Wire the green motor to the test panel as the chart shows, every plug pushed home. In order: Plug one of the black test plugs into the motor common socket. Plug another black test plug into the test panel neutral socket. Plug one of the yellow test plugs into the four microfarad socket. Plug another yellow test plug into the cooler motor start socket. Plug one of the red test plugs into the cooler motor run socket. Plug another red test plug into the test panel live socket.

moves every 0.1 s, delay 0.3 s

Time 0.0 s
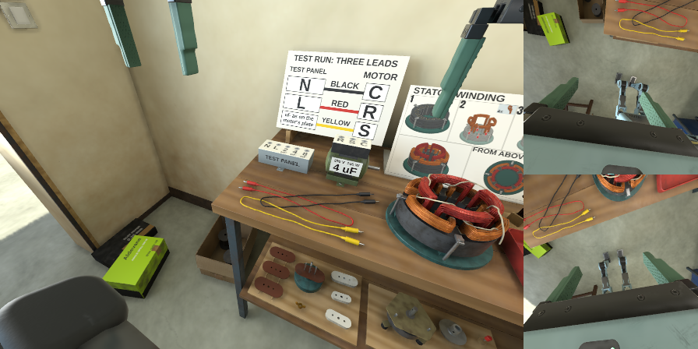C536 R561521299500600501587501450110e587493231 L462515333500600500587500450110e402486292

hold
B501499500
B504496500
B508491500
B512486500
B515482500
B518478500
B521475500
B524472500
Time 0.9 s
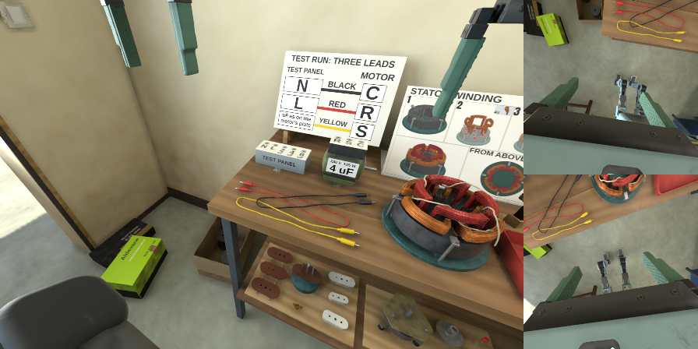C536 R561521299500600501587500450110e589493231 L462515333500600500587500450110e404486292

B527469500
B529466500
B530464499
B532463499
B532462500
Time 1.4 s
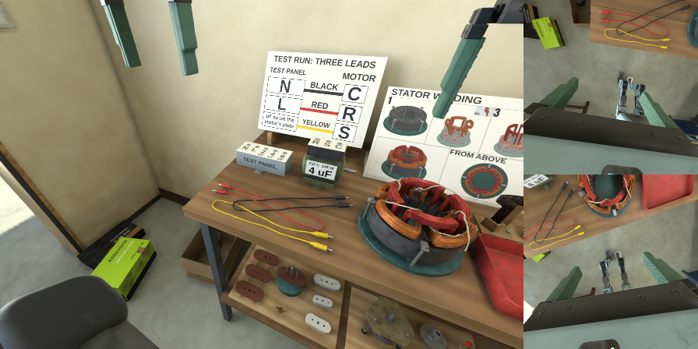C536 R561521299500600501587500450110e590493231 L462515333500600500587500450110e405486292

B532462500
B532463500
B531464500
B530465500
B529466500
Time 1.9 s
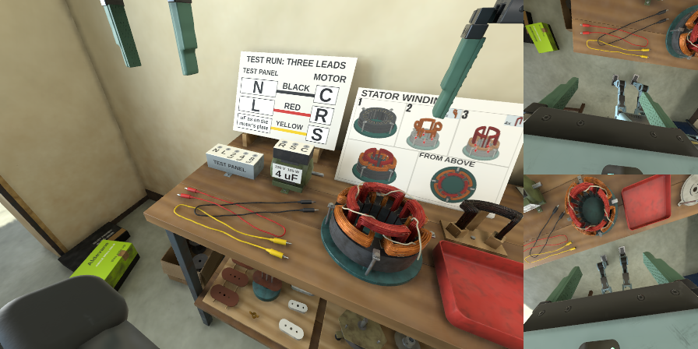C536 R561521299500600501587501450110e590493231 L462515333500600500587500450110e405486292

B527469500
B524472500
B521475499
B518479499
B515483500
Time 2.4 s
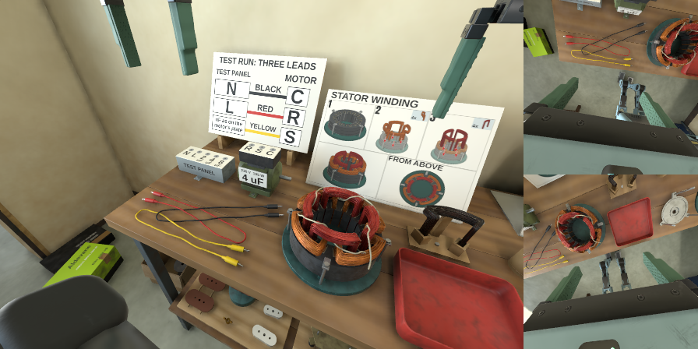C536 R561521299500600501587501450110e589493231 L462515333500600500587500450110e404486292

B511487500
B507491500
hold
hold
hold
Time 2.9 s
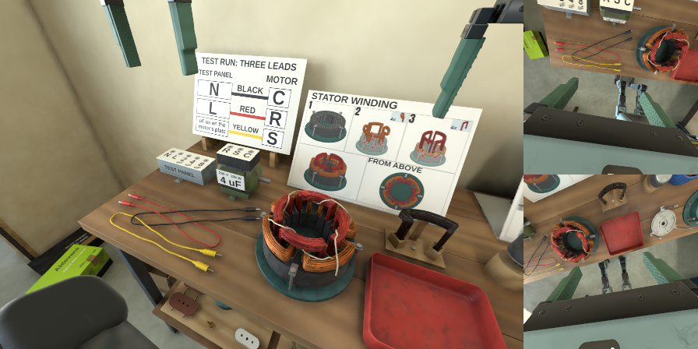C536 R561521299500600501587501450110e588493231 L462515333500600500587500450110e402486292

hold
hold
L501505500499493501460
L500512500498485501460
L500519500498476501460
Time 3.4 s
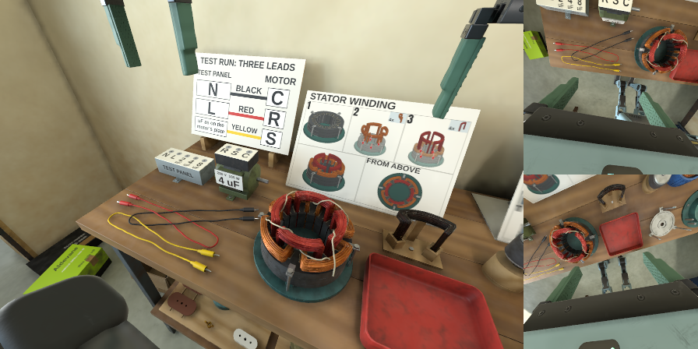C536 R561521299500600501587501450110e588493231 L462515333500600500587500450110e403486292

L500523499497470501460
L500525499496467500460
L501526499496467500468e493509506
L501526500496467499500e492511508
L501526501496467499500e492507503
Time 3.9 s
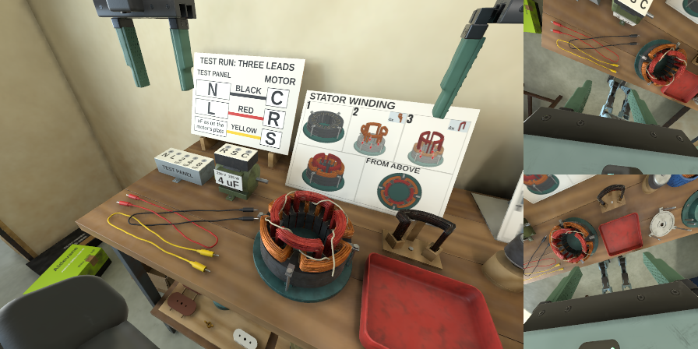C536 R561521299500600501587501450110e588493231 L462524333499600495599500487051e401486291

L502526500496466498500e491509504
L503527501496466498500e488514507
L504529503495467497500
L505530504495467495500
L506531505495467494500
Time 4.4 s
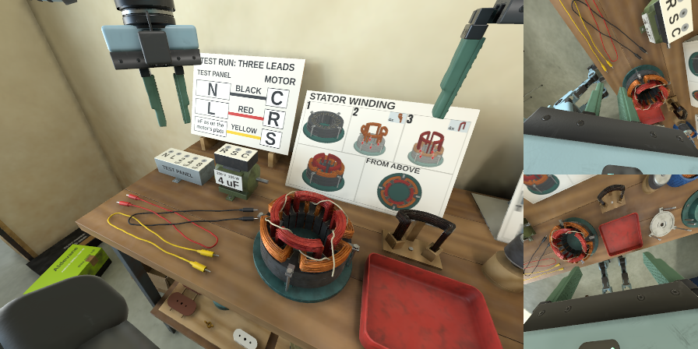C536 R561521299500600501587501450110e588493231 L463538333506599489588500548026e397492295

L507532507496468493500
L509536511496468491500
L511538514496469489500
L514542518497470486500
L517545522498470484500
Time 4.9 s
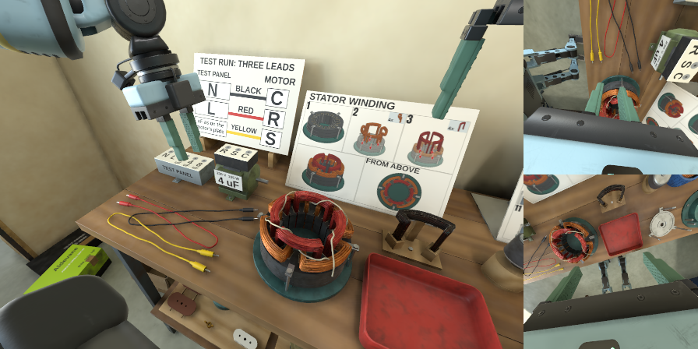C536 R561521299500600501587501450110e588493231 L467555336523597489544500590026e391498296

L518546525500471482500
L518546526502473482500
L515538523503478485500e507506510
L510527517503484489500
L505514509502491494500
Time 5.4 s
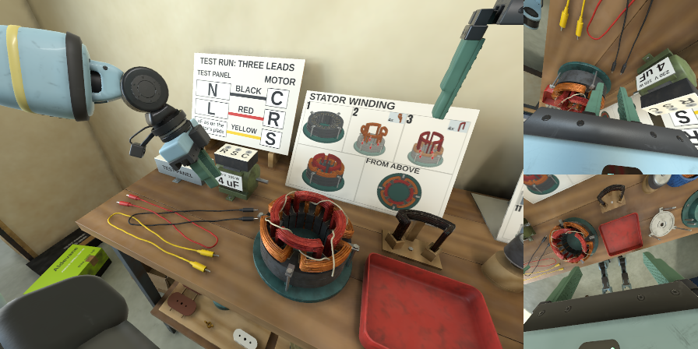C536 R561521299500600501587501450110e588493231 L475579347551586505489500599026e388508301

hold
hold
hold
L505506502501502499497
L511513503502504496500
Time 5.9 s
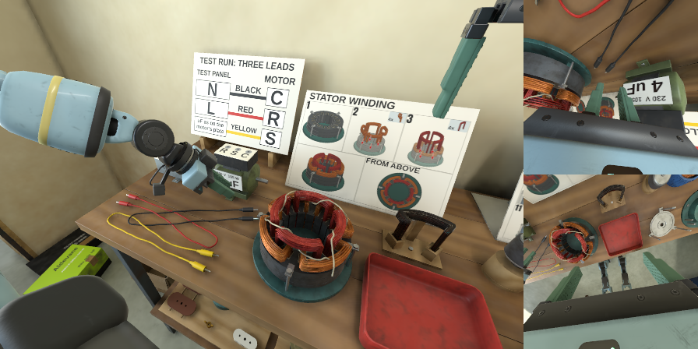C536 R561521299500600501587501450110e587493231 L479589352560578519469500595026e390507304

L515519504502506494500
L517521504502507492500
L517524503502507492500
L515524503502506493500
L509520502501504496500
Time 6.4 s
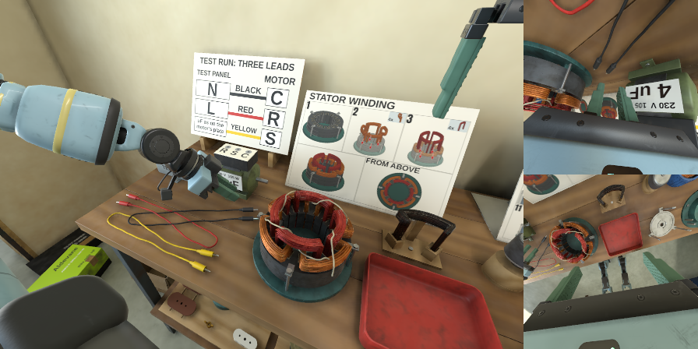C536 R561521299500600501587501450110e587493231 L484595354566573516476500597023e390518310

L503516501
L501511500
L500508500
L500506500
L500505500
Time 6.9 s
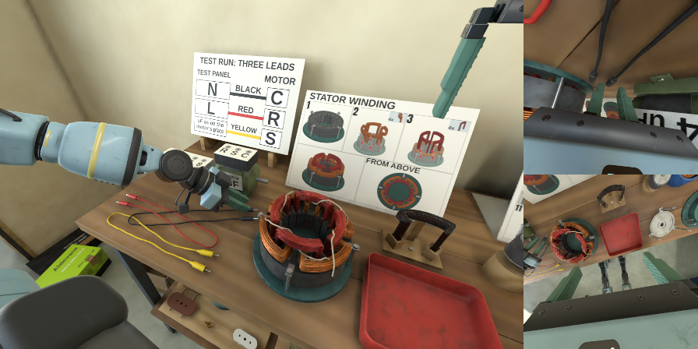C536 R561521299500600501587501450110e587493231 L489606355573568512483500599023e391530314

L500503500
L500504500
L500504500500500500500
hold
L500504500500500500476
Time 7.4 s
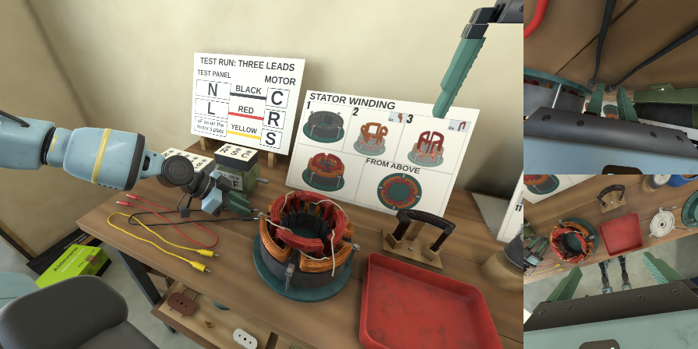C536 R561521299500600501587501450110e588493231 L489608355573567513483500599023e391531314

hold
L500504502500500501500
hold
hold
hold
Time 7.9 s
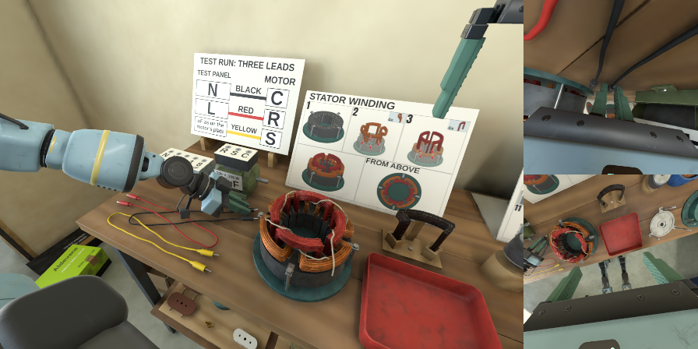C536 R561521299500600501587501450110e588493231 L489608354574567513483500599011e391532315

hold
L499491501
L498477500500502502500
L493466494500512509500
L484465488499522516500
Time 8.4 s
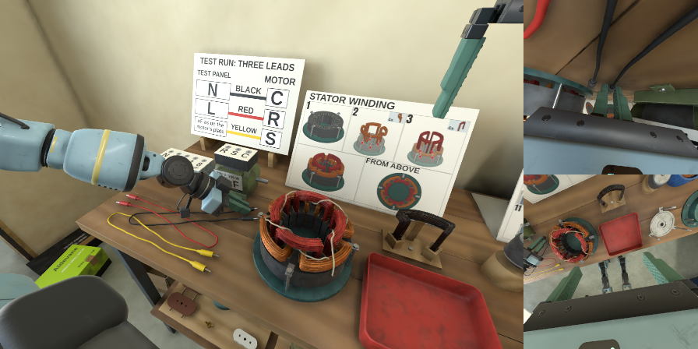C536 R561521299500600501587501450110e587493231 L488606355573567512483500599011e390531314

L479471487500527520500
L477478488502528521500
L476481489505529521500
L477481490506529521500
L480481493508529520500
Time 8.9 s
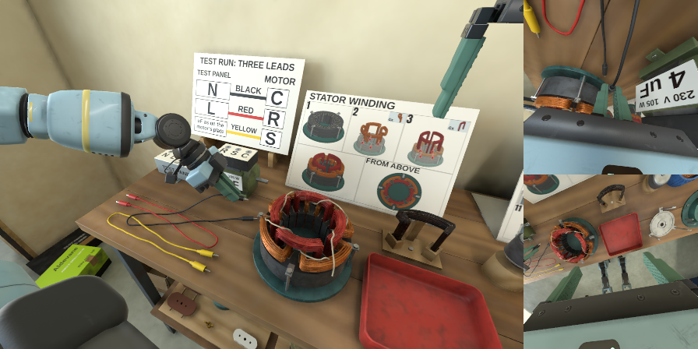C536 R561521299500600501587501450110e588493231 L480591350552585490521499598011e392521312

L483481498510529519500
L487481503513530517500
L491481507514530516500
L497480512516529514500
L502479516517528512500
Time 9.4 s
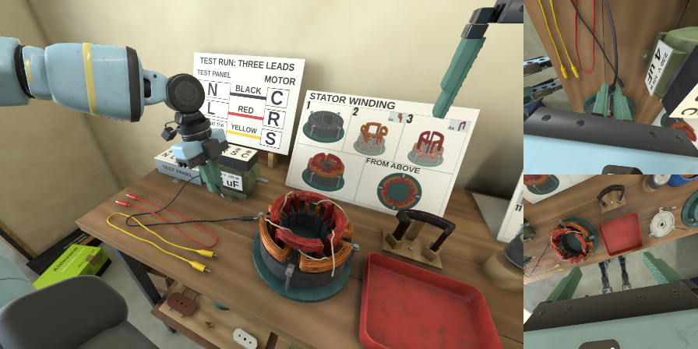C536 R561521299500600501587501450110e587493231 L470580348513599489568499573011e401509311

L507479520519528510500
L512479524520529508500
L517478528520529505500
L521478530520528503500
L525478532521529501500
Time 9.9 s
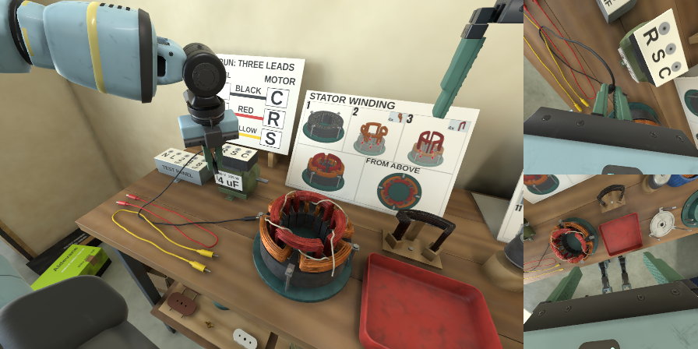C536 R561521299500600501587501450110e587493231 L472569357494598521596500527011e409499309

L527478532521529499500
L527483532521529496500
L526490529519527494500
L516508518512517495500
L507521508505507497500
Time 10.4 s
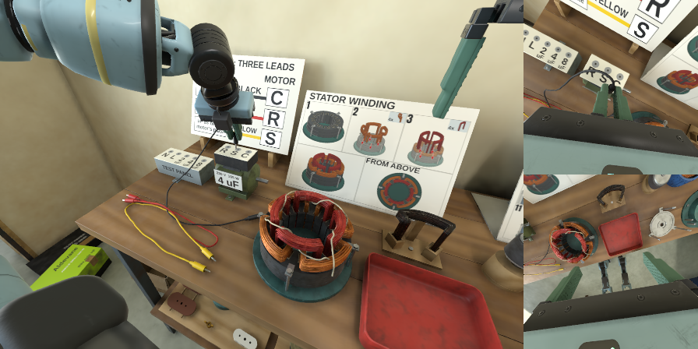C536 R561521299500600501587501450110e587493231 L485558374514582555596501473011e410499309

L502518501
L500506500
hold
hold
hold
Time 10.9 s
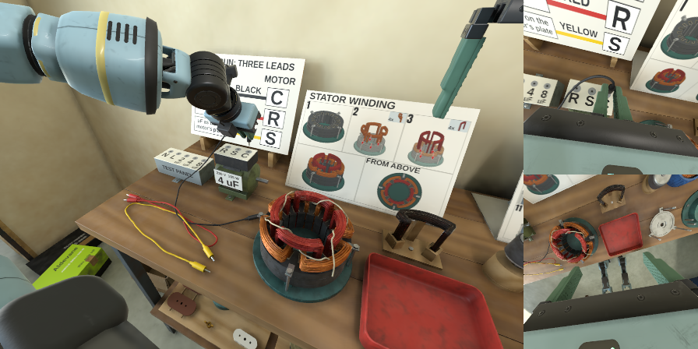C536 R561521299500600501587501450110e587493231 L490563379527575560591501458011e408503311

hold
hold
hold
hold
L500502500
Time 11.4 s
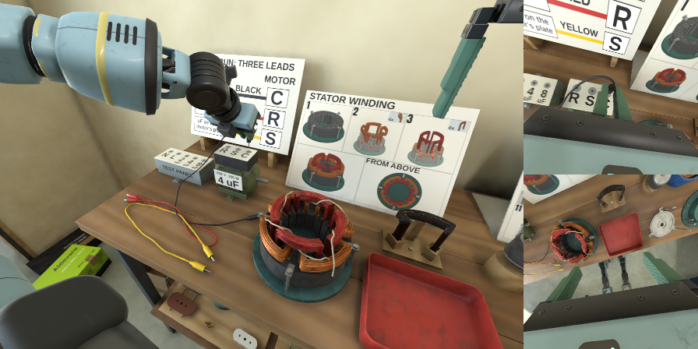C536 R561521299500600501587501450110e587493231 L490563379527575560591501458011e408503312

L500504500
L499506500
L499505500
L499505500
L500505500
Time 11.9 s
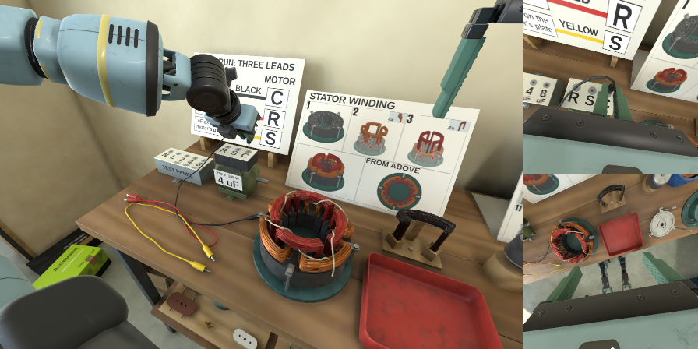C536 R561521299500600501587501450110e587493231 L490565379527575560591501458011e408504312

L500505500
L500505500
L500505500
L500505500
L500505500
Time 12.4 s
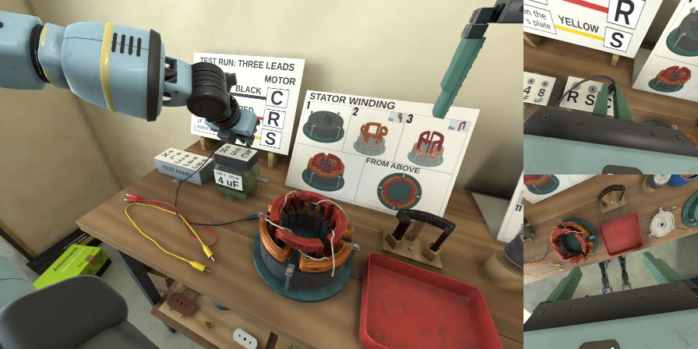C536 R561521299500600501587501450110e587493231 L489567379527575560591501458011e408505312

L500507500
L500508500
L500509501
L500509501
L500511501
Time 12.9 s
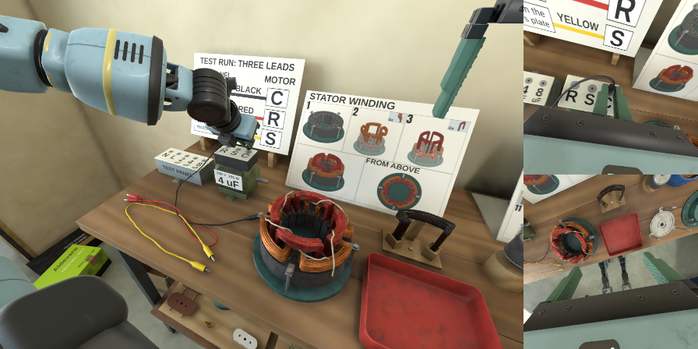C536 R561521299500600501587501450110e588493231 L490570379527575561591501458011e408506313

L500512501
L500513501
L500509501
L500505501
L500503501
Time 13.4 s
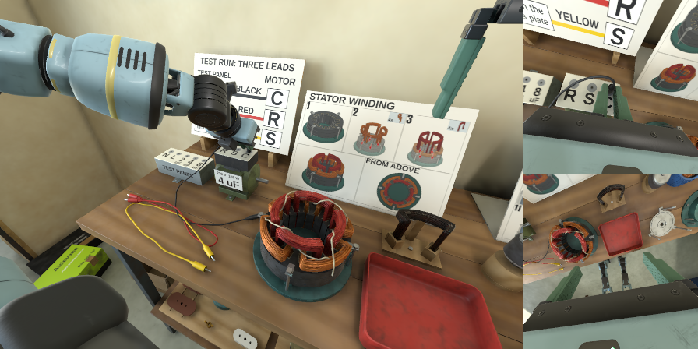C536 R561521299500600501587501450110e588493231 L490571379528574561591501458011e408506314

L500500500
L500498500
hold
hold
L500498500501500500513
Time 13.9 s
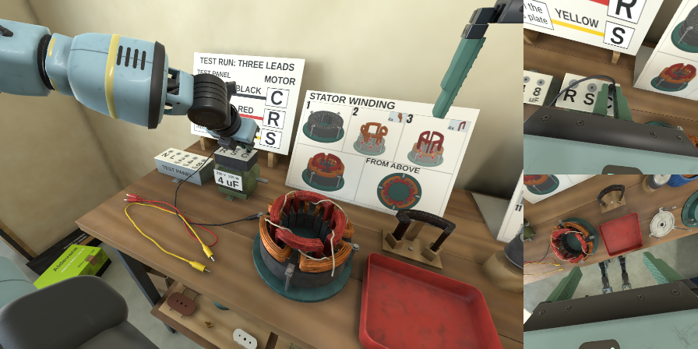C536 R561521299500600501587501450110e587493231 L489571379527575560591500458011e408506313

hold
L500498500500500500500
hold
L499498498500500500506
L496489491
